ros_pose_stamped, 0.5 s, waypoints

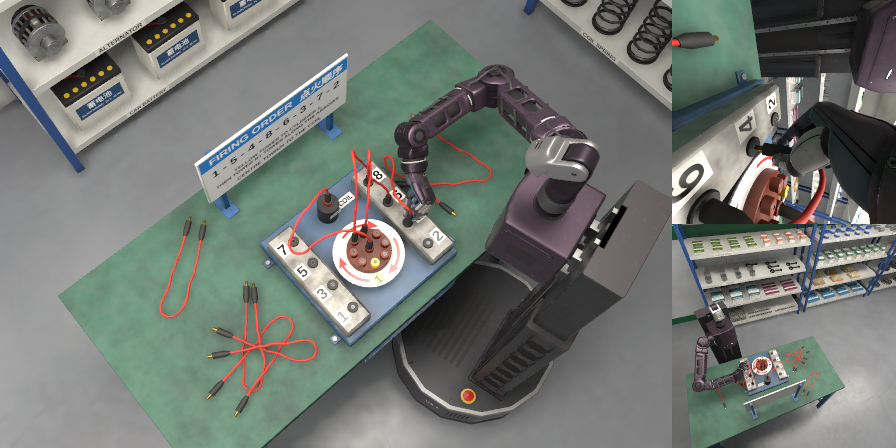R 311 44 113, 4 68 -73, -100 8 1, 2, tips 10 30 104, 13 51 105, 6 38 53, -9 36 47, -18 35 42. Base. Camera 90 722 1744, 20 -32 -93, -82 -57 1
pose: {position: {x: 0.3109, y: 0.0436, z: 0.1126}, orientation: {x: -0.630, y: 0.684, z: 0.255, w: 0.266}}
gripper: {position: 0.0019}
thumb: {thumb_x: 0.0097, thumb_y: 0.0299, thumb_z: 0.1036}
index: {index_x: 0.0130, index_y: 0.0511, index_z: 0.1047}
middle: {middle_x: 0.0056, middle_y: 0.0377, middle_z: 0.0530}
ring: {ring_x: -0.0086, ring_y: 0.0359, ring_z: 0.0469}
little: {little_x: -0.0183, little_y: 0.0354, little_z: 0.0423}
base: {forward: 0.0000, left: 0.0000, turn_left: 0.000}

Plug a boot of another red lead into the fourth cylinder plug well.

pose: {position: {x: 0.3106, y: 0.0435, z: 0.1088}, orientation: {x: -0.630, y: 0.684, z: 0.254, w: 0.265}}
gripper: {position: 0.0000}
thumb: {thumb_x: 0.0158, thumb_y: 0.0561, thumb_z: 0.0905}
index: {index_x: 0.0178, index_y: 0.0257, index_z: 0.0920}
middle: {middle_x: 0.0056, middle_y: 0.0376, middle_z: 0.0535}
ring: {ring_x: -0.0089, ring_y: 0.0353, ring_z: 0.0475}
little: {little_x: -0.0180, little_y: 0.0355, little_z: 0.0422}
